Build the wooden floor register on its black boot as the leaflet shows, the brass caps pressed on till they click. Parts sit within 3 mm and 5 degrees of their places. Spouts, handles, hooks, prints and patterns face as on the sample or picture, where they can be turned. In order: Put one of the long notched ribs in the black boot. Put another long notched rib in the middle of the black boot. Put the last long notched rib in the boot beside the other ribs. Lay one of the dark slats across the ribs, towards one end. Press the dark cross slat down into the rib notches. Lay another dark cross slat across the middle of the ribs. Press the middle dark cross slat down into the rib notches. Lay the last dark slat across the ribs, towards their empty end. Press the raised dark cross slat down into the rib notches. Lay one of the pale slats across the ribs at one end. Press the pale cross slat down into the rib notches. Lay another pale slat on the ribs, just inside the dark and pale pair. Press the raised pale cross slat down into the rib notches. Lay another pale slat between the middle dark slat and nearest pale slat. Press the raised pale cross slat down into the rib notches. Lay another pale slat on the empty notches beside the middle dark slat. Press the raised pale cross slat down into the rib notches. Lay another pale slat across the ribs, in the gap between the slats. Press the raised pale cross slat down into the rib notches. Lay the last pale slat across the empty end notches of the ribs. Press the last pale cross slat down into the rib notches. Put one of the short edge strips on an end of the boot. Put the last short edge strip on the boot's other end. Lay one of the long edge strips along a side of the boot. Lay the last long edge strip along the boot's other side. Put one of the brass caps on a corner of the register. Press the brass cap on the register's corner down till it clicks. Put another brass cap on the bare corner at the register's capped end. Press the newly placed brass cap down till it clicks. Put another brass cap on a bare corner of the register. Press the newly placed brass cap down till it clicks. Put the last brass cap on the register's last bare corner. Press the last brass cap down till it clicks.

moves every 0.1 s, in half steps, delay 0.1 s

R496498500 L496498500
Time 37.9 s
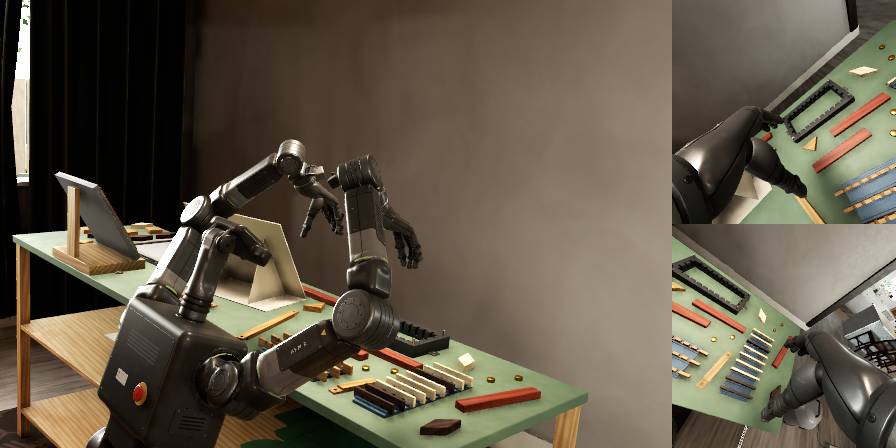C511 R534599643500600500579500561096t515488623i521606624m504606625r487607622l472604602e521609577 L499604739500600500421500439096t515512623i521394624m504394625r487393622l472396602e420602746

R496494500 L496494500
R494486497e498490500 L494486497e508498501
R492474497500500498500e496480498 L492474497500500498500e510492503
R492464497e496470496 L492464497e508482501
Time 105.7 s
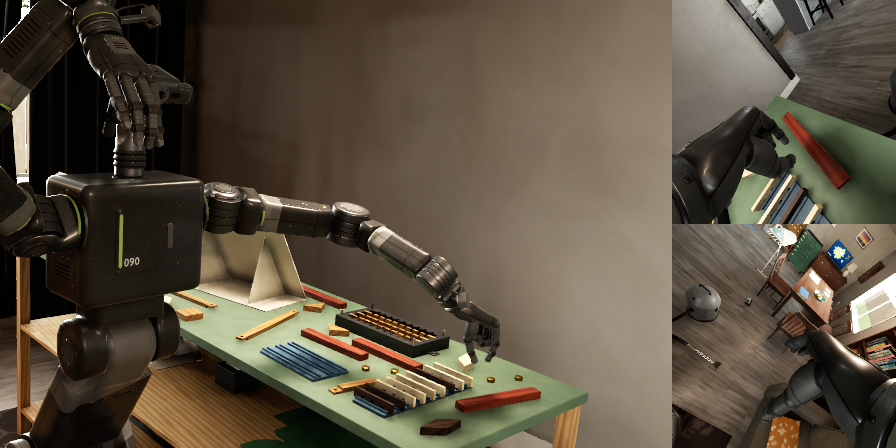C511 R429528519500600500573500432096t515488623i521606624m504606625r487607622l472604602e362539528 L593653660509600503405509471008t515470625i516437626m506456574r490460566l479461560e513592712

L448496536500468500500
L445496540500464502500
L443496540500464502500
L443498540500464502500
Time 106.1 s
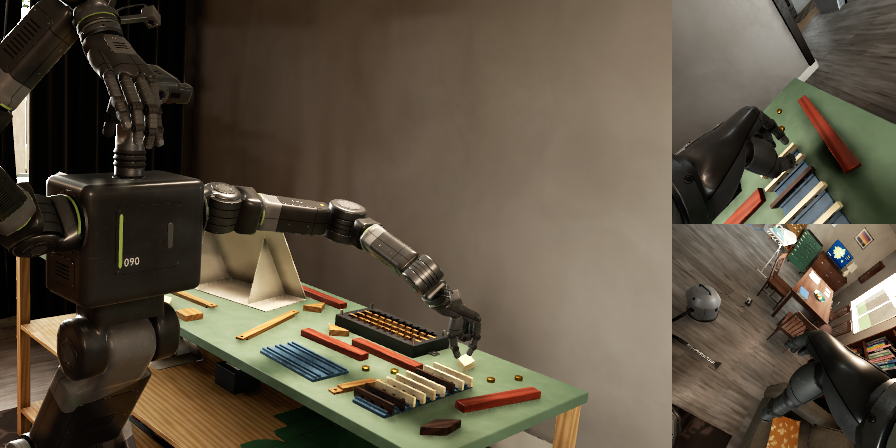C511 R429528520500600500573500432096t515488623i521606624m504606625r487607622l472604602e362539528 L584653666508600504412509453008t515470625i516437626m506456574r490460566l479461560e512591716

L448506536500466502500
L458526529500474502500
L472542519500482502500
L485540508
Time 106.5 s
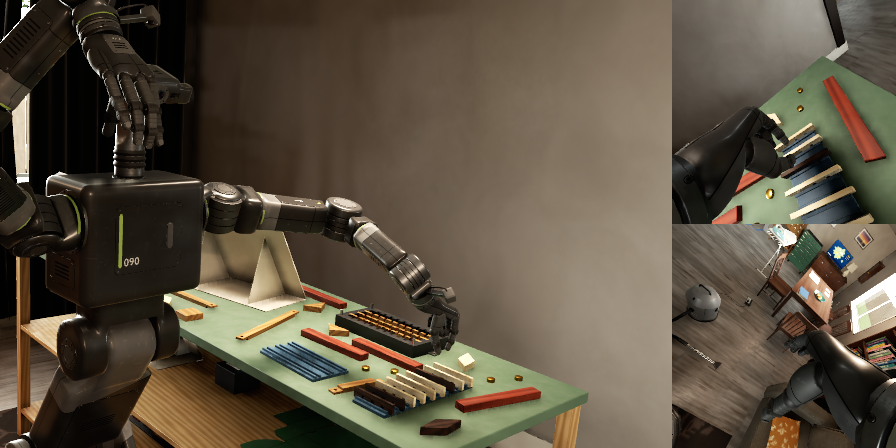C511 R429528520500600500573500432096t515488623i521606624m504606625r487607622l472604602e362539528 L573656674506600505426508433008t515470625i516437626m506456574r490460566l479461560e510592720

L494528503500496500500
L498514500
L498506498
L498502498
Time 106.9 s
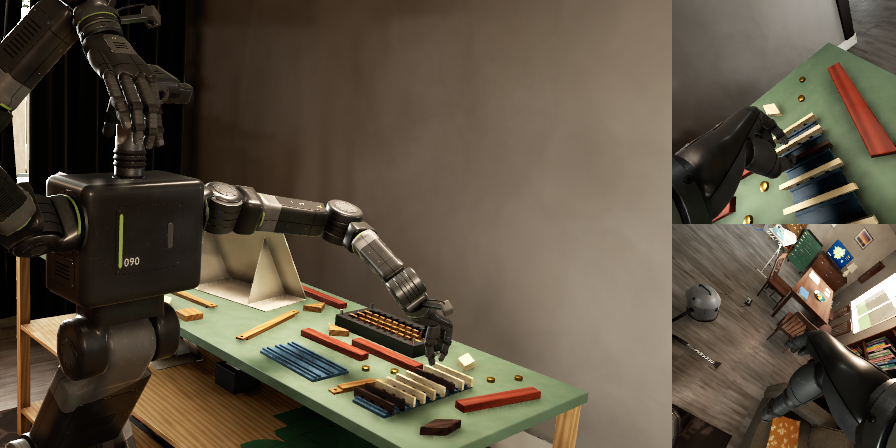C511 R429528520500600500573500432096t515488623i521606624m504606625r487607622l472604602e362539528 L572662675506600505428508431008t515470625i516437626m506456574r490460566l479461560e510593719

hold
hold
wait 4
L500498500
hold
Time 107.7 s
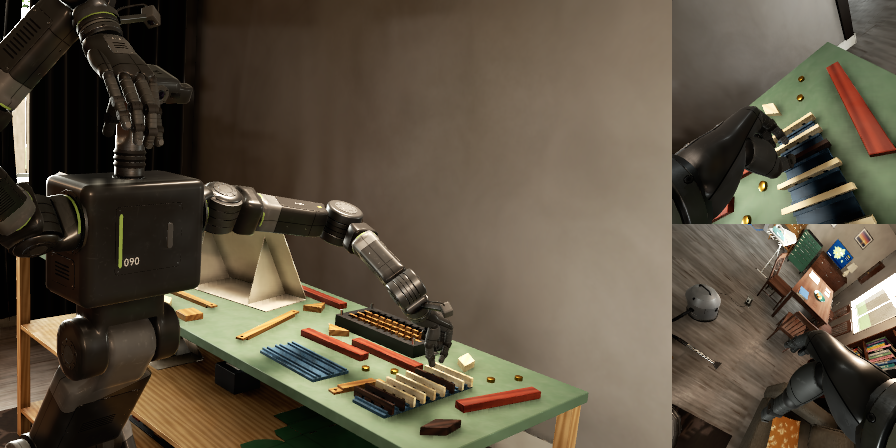C511 R429528520500600500573500432096t515488623i521606624m504606625r487607622l472604602e362539528 L572662675506600505428508431008t515470625i516437626m506456574r490460566l479461560e510593719

hold
hold
L496510500
L494522497500498500500e505502491
L494530497
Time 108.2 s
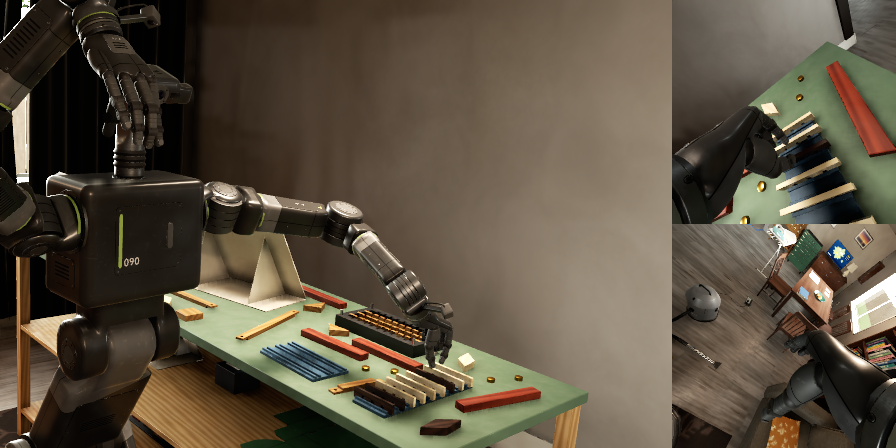C511 R429528520500600500573500432096t515488623i521606624m504606625r487607622l472604602e362539528 L572665675506600505429508430008t515470625i516437626m506456574r490460566l479461560e510594718

L498530496500498500500
L498528498
L498522500
hold
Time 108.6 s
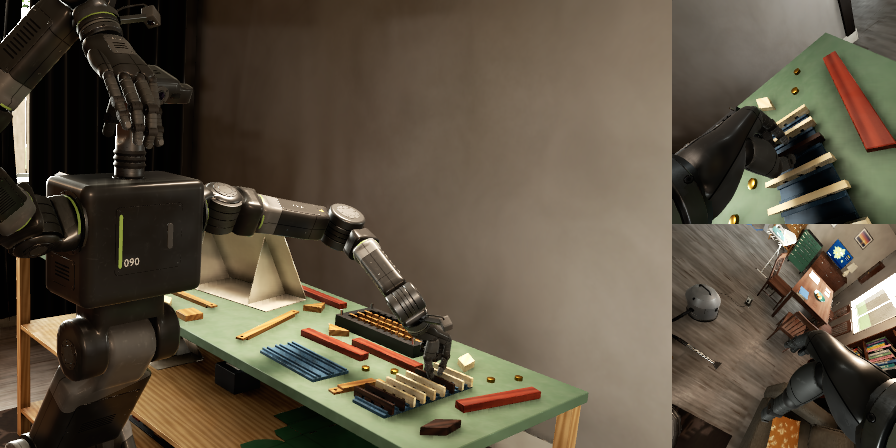C511 R429528520500600500573500432096t515488623i521606624m504606625r487607622l472604602e362539528 L572671675505600505429507430008t515470625i516437626m506456574r490460566l479461560e511595716

L496502500
hold
L498498500
Lt500497500i500503500
Lt500495500i500505500
Lt500495500i500505500
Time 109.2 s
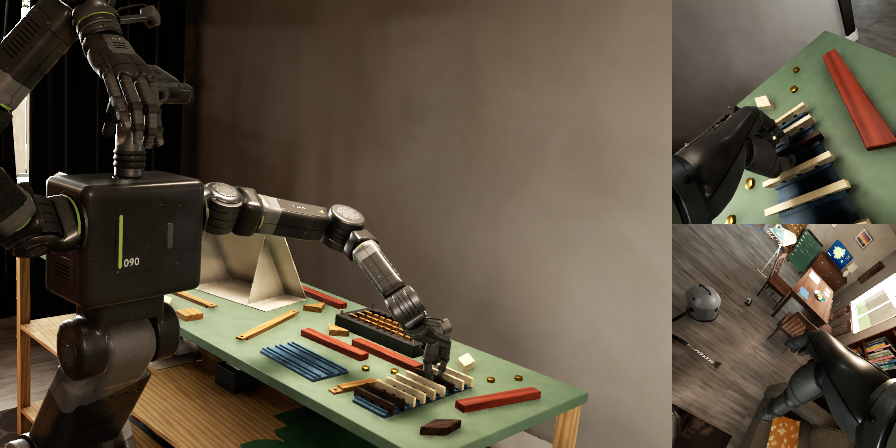C511 R429528520500600500573500432096t515488623i521606624m504606625r487607622l472604602e362539528 L572672675505600505429507430006t515468625i516438626m506456574r490460566l479461560e511596716

Lt500495500i500506500
Lt500495500i501506500
Lt500495500i501506500
Lt500498499i500503499
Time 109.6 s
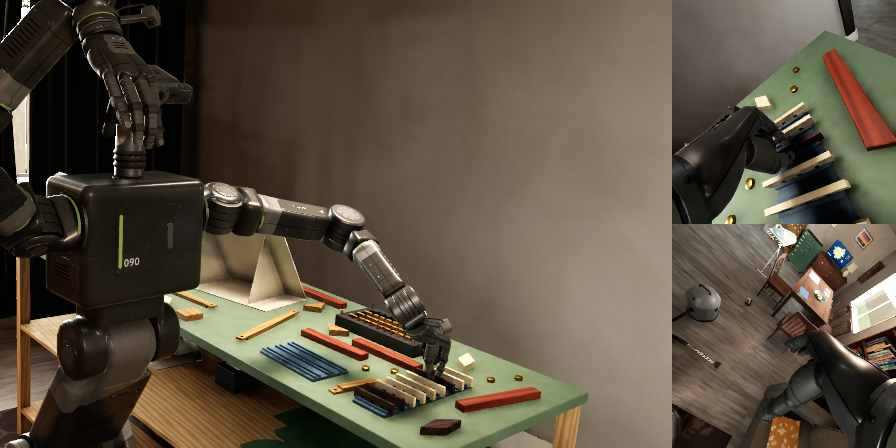C511 R429528520500600500573500432096t515488623i521606624m504606625r487607622l472604602e362539528 L572672675505600505429507430000t515464625i516444626m506456574r490460566l479461560e511596716

Lt500497498i500504498m500500498r500500499l500500499
Lm500500497r500500498l500499498
hold
Lt501495499m500500498r500499498l500500498
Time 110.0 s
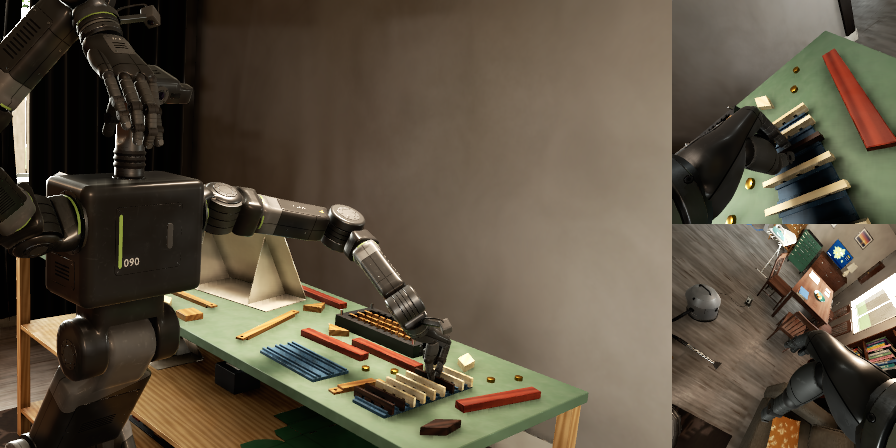C511 R429528520500600500573500432096t515488623i521606624m504606625r487607622l472604602e362539528 L572671675505600505429508430000t515465625i516447626m506456573r490460565l479461559e511596716

hold
hold
L498484500
L498472500
L498458498
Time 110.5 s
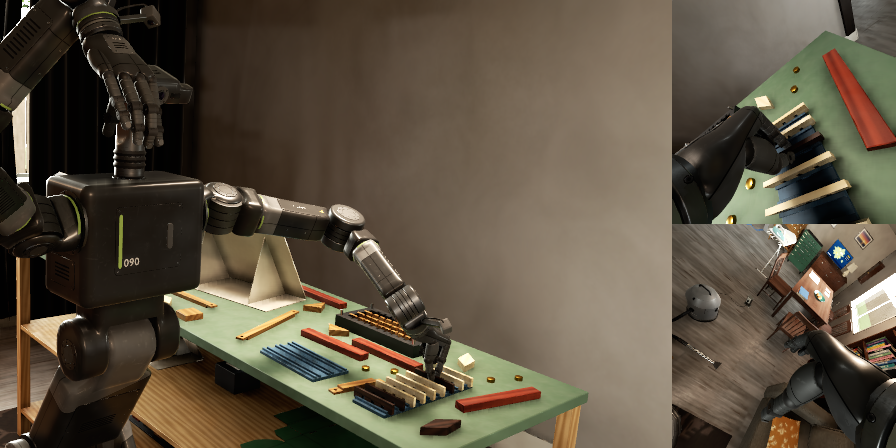C511 R429528520500600500573500432096t515488623i521606624m504606625r487607622l472604602e362539528 L572670675505600505429507430000t515466625i516447626m506456571r490459563l479461557e511595717

L498450502
L503434508500504502500
L510422515500510504500
L524412535499520508500
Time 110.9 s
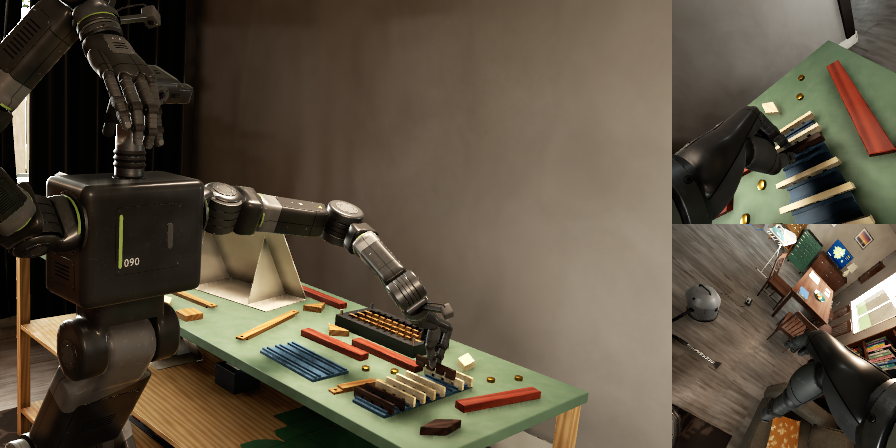C511 R429528519500600500573500432096t515488623i521606624m504606625r487607622l472604602e362539528 L573659675505600505428507431000t515466625i516448626m506456571r490459563l479461557e509591720

L532414554501530512500
L533418568499534512500
L526422569497538510500
L520426573497538510500
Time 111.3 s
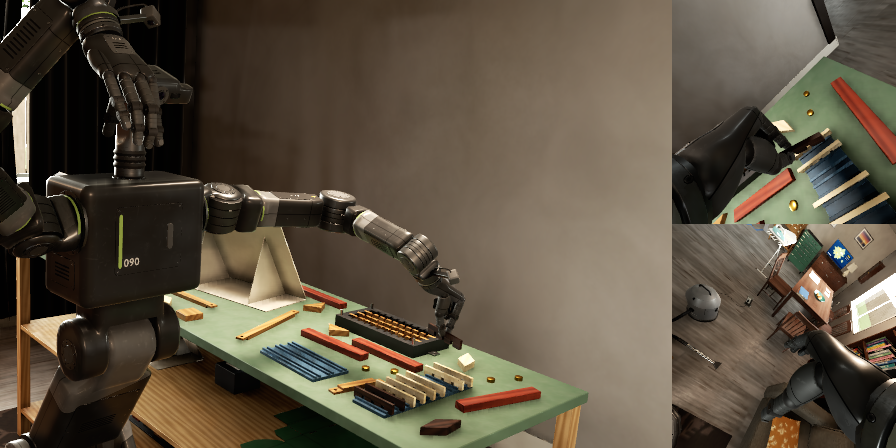C511 R429528520500600500573500432096t515488623i521606624m504606625r487607622l472604602e362539528 L579643686498600504415500447000t515466625i516448626m506456571r490459563l479461557e503585731

L512428574497540508500
L504430575497540506500
L495430576496538502500
L487430579494538499500
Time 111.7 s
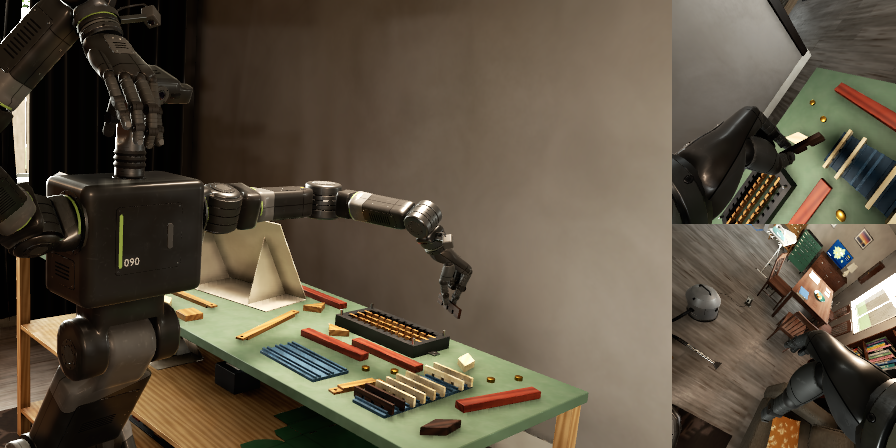C511 R429528520500600500573500432096t515488623i521606624m504606625r487607622l472604602e362539528 L581628702494600503404495473000t515466625i516448626m506456571r490459563l479461557e494581741

L479432578492538499500
L472438573492536497500e443498544
L466446567493532495500e448502536
L470458553494526495500
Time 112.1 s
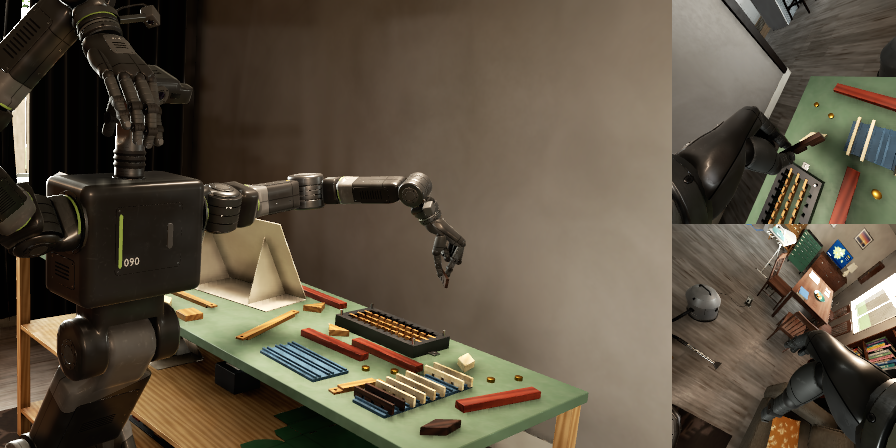C511 R429528520500600500573500432096t515488623i521606624m504606625r487607622l472604602e362539528 L577615717496600499400496498000t515466625i516448626m506456571r490459563l479461557e482579750

L475468539496520498500
L486480519
hold
hold
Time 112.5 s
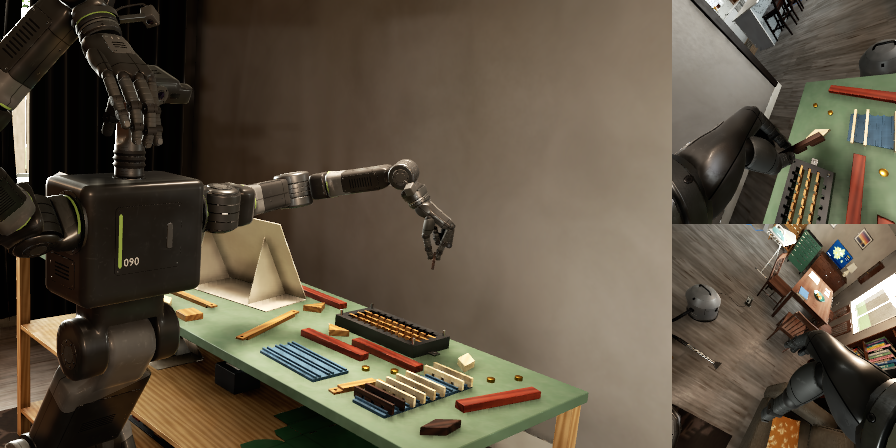C511 R429528520500600500573500432096t515488623i521606624m504606625r487607622l472604602e362539528 L572610725497600496400498510000t515466625i516448626m506456571r490459563l479461557e477579752

hold
hold
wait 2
L500498496
hold
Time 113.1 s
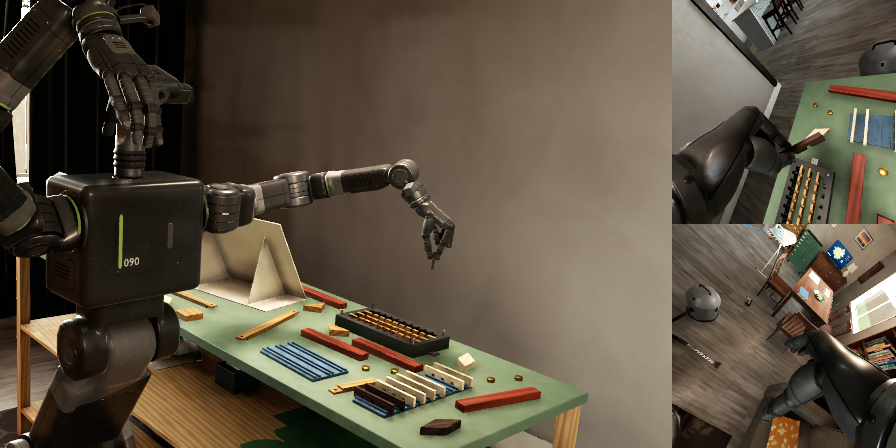C511 R429528520500600500573500432096t515488623i521606624m504606625r487607622l472604602e362539528 L573610724497600496400497509000t515466625i516448626m506456571r490459563l479461557e478579752

hold
hold
L498498498
R498508498e502510498 L498506498e498498500
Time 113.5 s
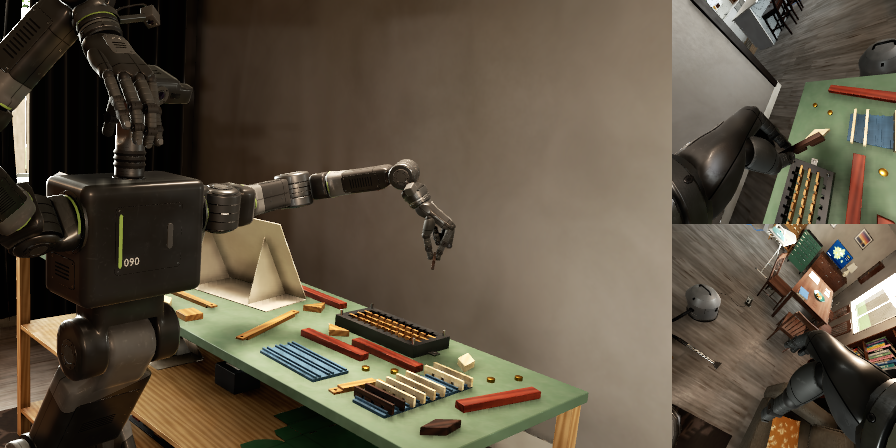C511 R429528520500600500573500432096t515488623i521606624m504606625r487607622l472604602e362539528 L573610724497600496400497509000t515466625i516448626m506456571r490459563l479461557e478579752

R498522496e506526497 L498520498e496500502
R500540496e509542495 L498536498e496512500
R500552496e505552494 L498550498e496520500
R500562496e499556492 L500558496e496522498
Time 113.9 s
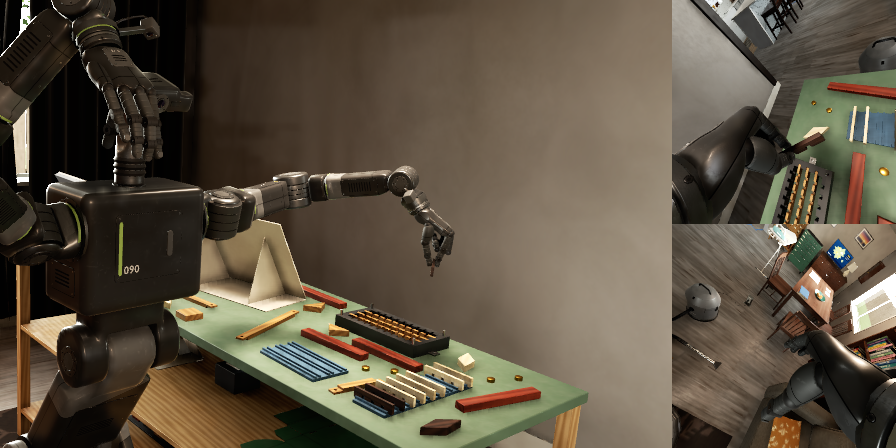C511 R429535520500600500573500432096t515488623i521606624m504606625r487607622l472604602e363547527 L573618724497600497400497509000t515466625i516448626m506456571r490459563l479461557e477581752

R500554496e499550494 L500552496e498526498
R500546496e500542496 L500542496e498528496
R500540496e502538498 L500538498e498528496
R498544496e502542498 L500540500e498530496
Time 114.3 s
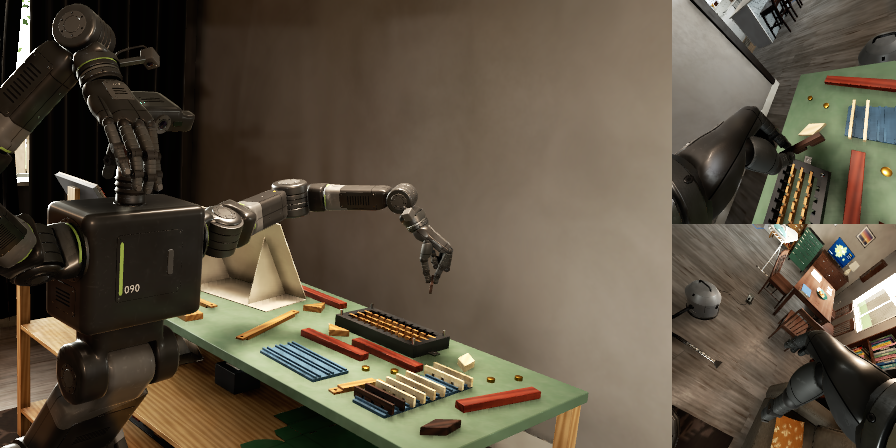C511 R430546519500600500573500432096t515488623i521606624m504606625r487607622l472604602e362557526 L573628724497600496400497509000t515466625i516448626m506456571r490459563l479461557e476586752

R498544496e500542496 L498542498e499532494
R498542498e500540496 L498540498e499530494
R498534500e502534498 L498532498e499526494
R496518500e504522502 L498516500e499516494
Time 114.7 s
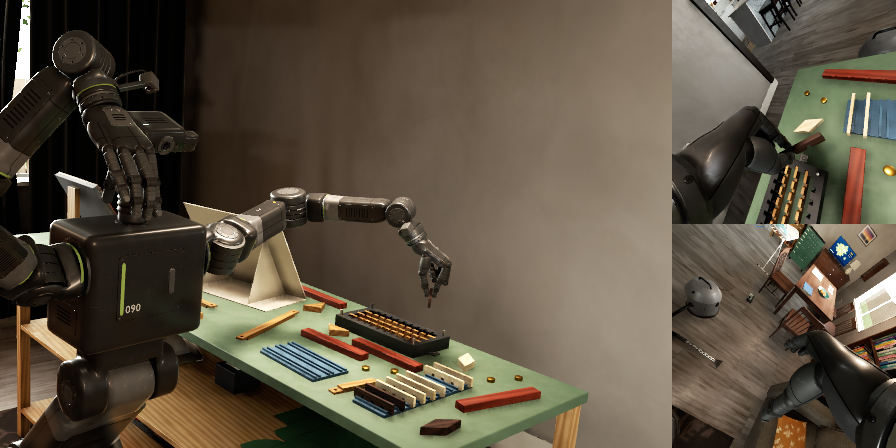C511 R429554520500600500573500432096t515488623i521606624m504606625r487607622l472604602e362566525 L573637724497600496400497509000t515466625i516448626m506456571r490459563l479461557e475592751

R496504500 Le498504496
hold
hold
hold
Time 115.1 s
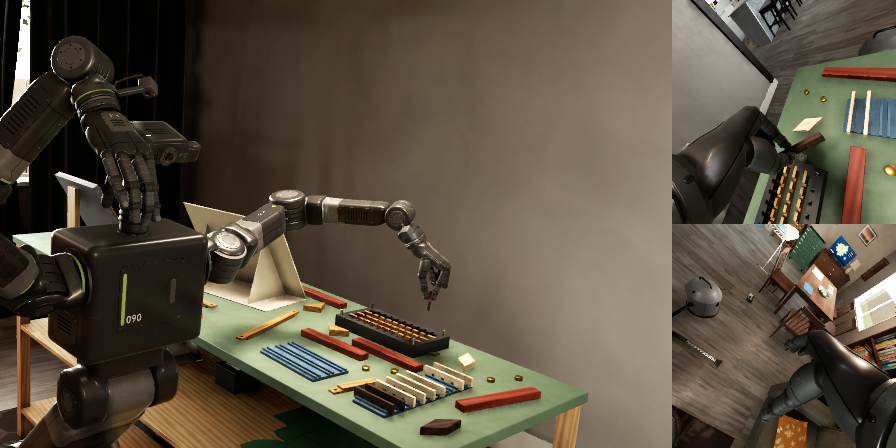C511 R429554520500600500573500432096t515488623i521606624m504606625r487607622l472604602e363567526 L573637724497600496400497509000t515466625i516448626m506456571r490459563l479461557e475593750

hold
L493502505500506500500
R500500496 L486504515498512498500
L481506528498516496500
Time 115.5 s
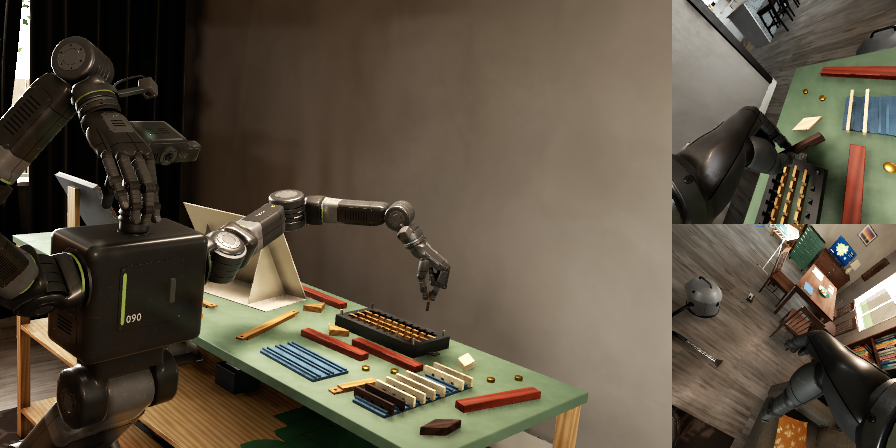C511 R429555520500600500573500432096t515488623i521606624m504606625r487607622l472604602e363567526 L572638726497600496401498513000t515466625i516448626m506456571r490459563l479461557e473593751

L476510534498522496500
R498500498 L475516541498528496500
L477522542497532494500
L481528544499534494500
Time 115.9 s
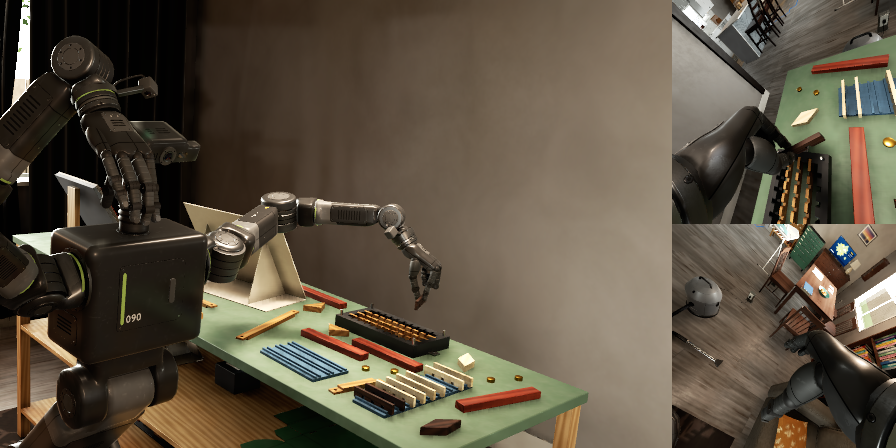C511 R429554520500600500573500432096t515488623i521606624m504606625r487607622l472604602e363566526 L567641734500600495405502531000t515466625i516448626m506456571r490459563l479461557e468597754

L485530541501536494500
L492534537501536494500
L494538534500536496500
L497542530502536496500
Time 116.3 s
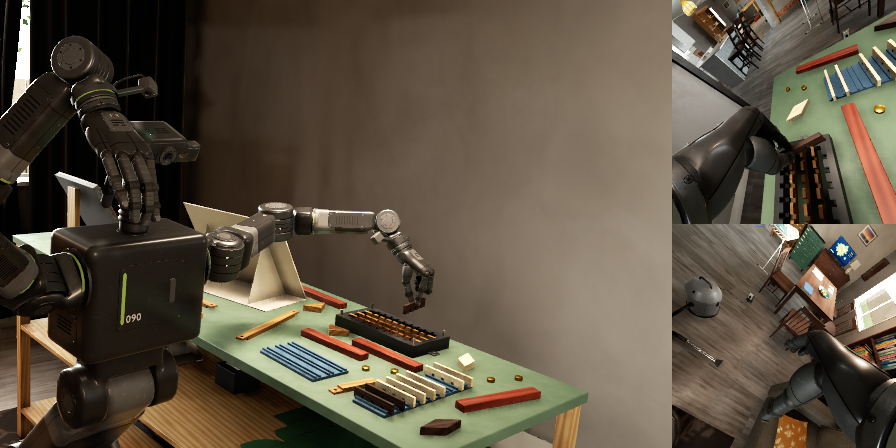C511 R429554520500600500573500432096t515488623i521606624m504606625r487607622l472604602e363567526 L565648742503600494416506553000t515466625i516448626m506456571r490459563l479461557e468604755

L499544526503534494500
L502548520503528494500
L502548514502520496500
L501540506502512498500
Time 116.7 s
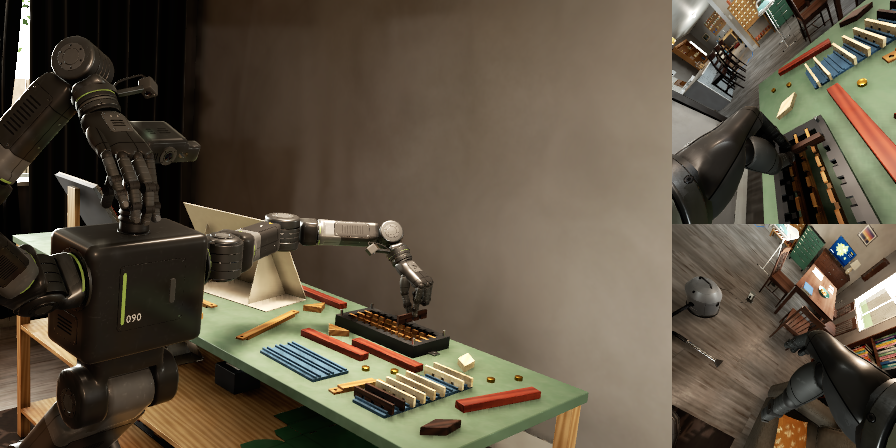C511 R429554520500600500573500432096t515488623i521606624m504606625r487607622l472604602e363567526 L565658747505600494428508569000t515466625i516448626m506456571r490459563l479461557e473610753

L500528502
L500514498
L500506496
L500502496
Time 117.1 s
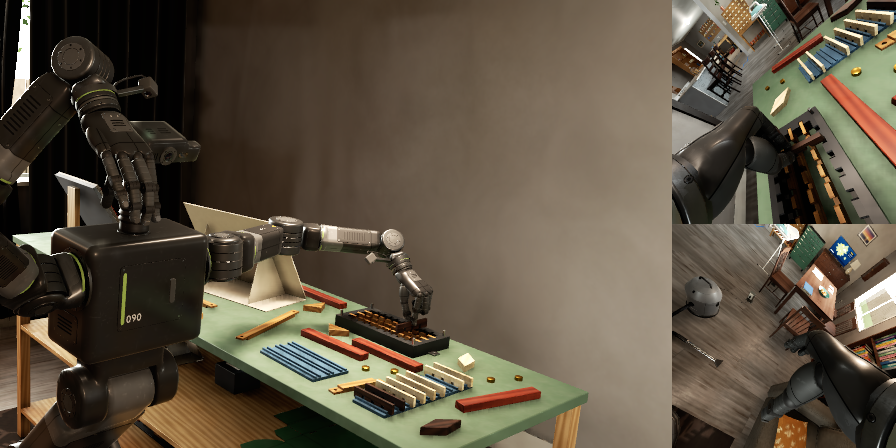C511 R429554520500600500573500432096t515488623i521606624m504606625r487607622l472604602e362567526 L565663748505600494430508571000t515466625i516448626m506456571r490459563l479461557e474611753

hold
hold
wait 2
L500498498502498498500
hold
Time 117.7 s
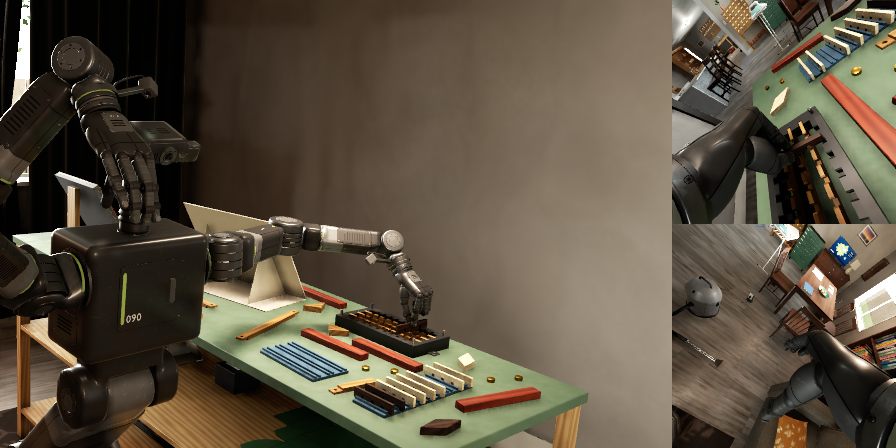C511 R429555520500600500573500432096t515488623i521606624m504606625r487607622l472604602e363567526 L565663748506600495430508571000t515466625i516448626m506456571r490459563l479461557e473611753

L500498498504498496500
L500498496
L500500496502498496500
L500500498502498498500
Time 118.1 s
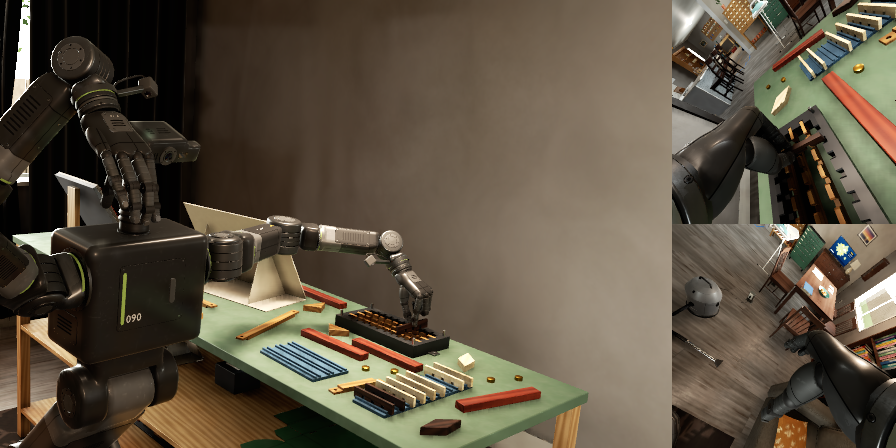C511 R429555520500600500573500432096t515488623i521606624m504606625r487607622l472604602e363567526 L566663747508600497429508570000t515466625i516448626m506456571r490459563l479461557e472611753

L500500498502498498500
L500500498502498498500
L500504498
L500506498
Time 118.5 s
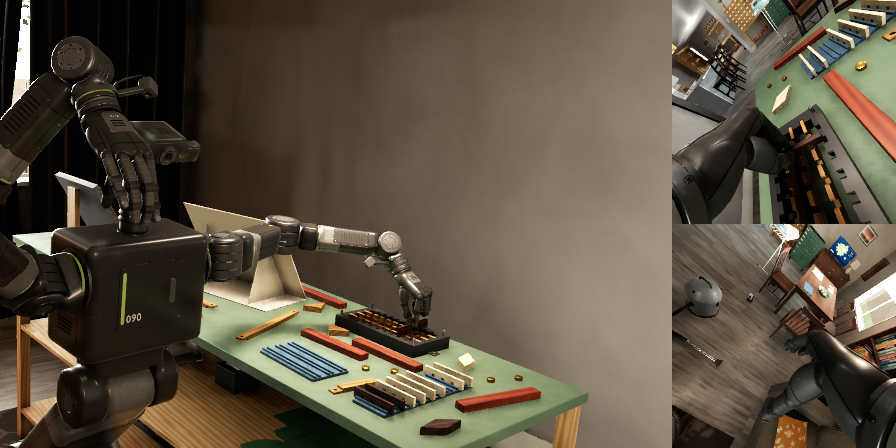C511 R429555520500600500573500432096t515488623i521606624m504606625r487607622l472604602e363567526 L566664748509600498428508569000t515466625i516448626m506456571r490459563l479461557e471611754

L500504496
L498502496
L498500496500500502500
L500502498495500506500
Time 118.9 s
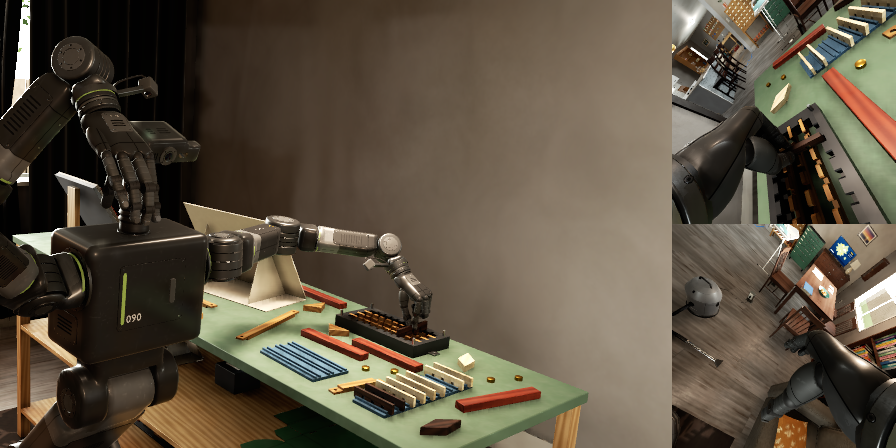C511 R429555520500600500573500432096t515488623i521606624m504606625r487607622l472604602e363567526 L566665748508600498428507569000t515466625i516448626m506456571r490459563l479461557e471611754

L502504498493500507500
L502504498
L502502498
L500502498
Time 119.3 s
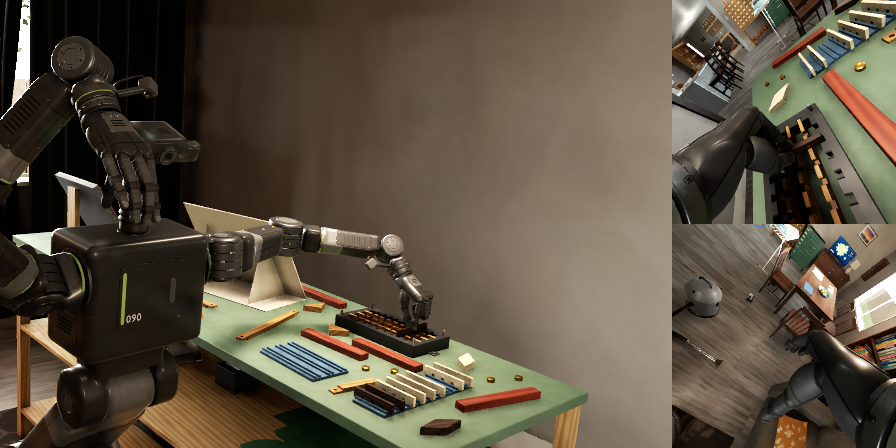C511 R429555520500600500573500432096t515488623i521606624m504606625r487607622l472604602e363567526 L566666748505600495428507569000t515466625i516448626m506456571r490459563l479461557e474611753

L500502498
hold
L500500498
hold
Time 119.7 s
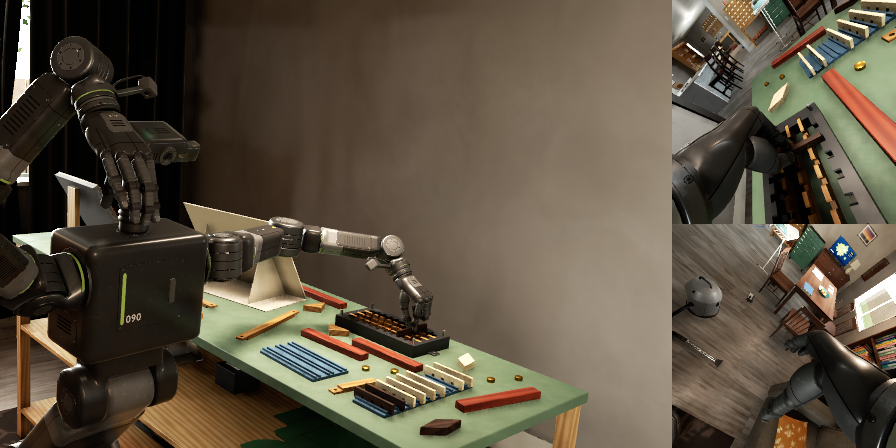C511 R429555520500600500573500432096t515488623i521606624m504606625r487607622l472604602e363567526 L566667748505600495428507569000t515466625i516448626m506456571r490459563l479461557e474612753

hold
Lt500497499i500499500
Lt501500500i500499500
Lt500501500
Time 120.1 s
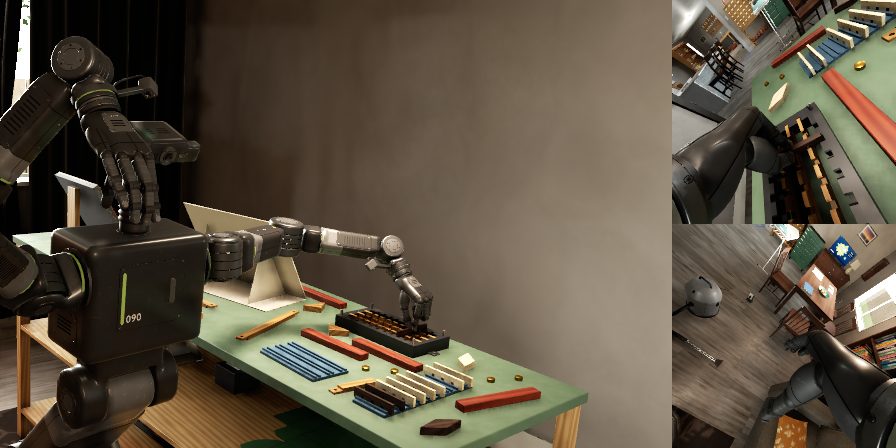C511 R429555520500600500573500432096t515488623i521606624m504606625r487607622l472604602e363567526 L566667748505600495428507569000t515466625i517448626m506456571r490459563l479461557e474612753

Lt500502500i500498501
Lt500502500i499496501
Lt500502500i499495501
Lt500507499i498486500m500500501r500500501l500500501
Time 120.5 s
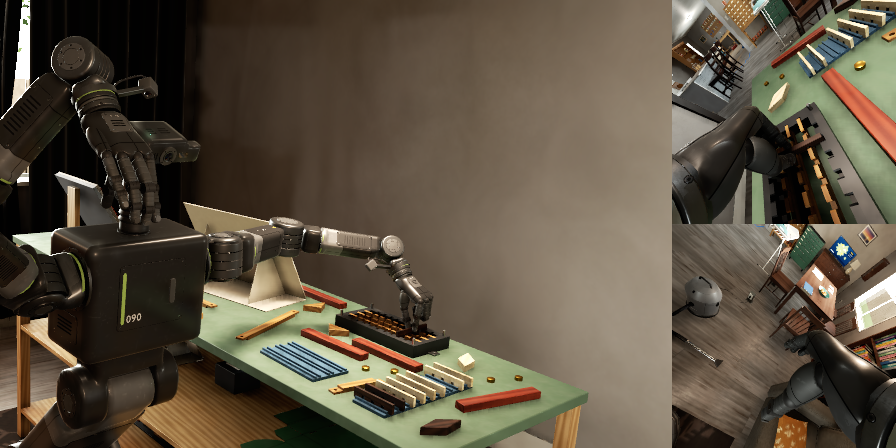C511 R429555520500600500573500432096t515488623i521606624m504606625r487607622l472604602e363567526 L566667748505600495428507569003t515469625i516447626m506456571r490459563l479461557e474612753

Lt500504499i498486500m500500502r500500502l500500502
Lt500501500i499490500m500500503
Lt500497500i500498499
Lr500501501l501500501
